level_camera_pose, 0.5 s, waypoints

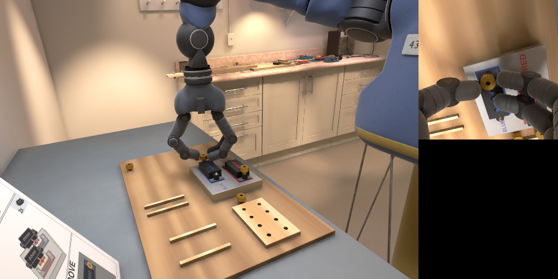R -29 262 566, 0 100 0, 100 0 8, 16, tips 0 -20 158, 15 19 160, -15 18 160. Camera 319, -2 36 93, 100 6 0
R493566391500600500600500508016t500500500i500500500m500500500

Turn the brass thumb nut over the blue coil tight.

R494565392500600500551500586016t500499500
